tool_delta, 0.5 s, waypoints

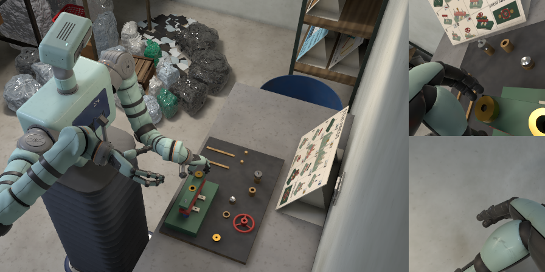R -115 945 739, 90 28 34, 33 9 -94, 81, tips 13 -10 103, 18 89 104, 3 90 105. L -4 1444 1080, 0 100 0, -88 0 -47, 41, tips -3 -14 102, 20 -68 105, 5 -68 106. Base. Camera 1608, 1 75 66, 100 -1 0

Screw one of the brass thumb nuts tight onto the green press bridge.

R499504502500500500500 L503501501500500501503t515504503i500500500m500500500 B500500500
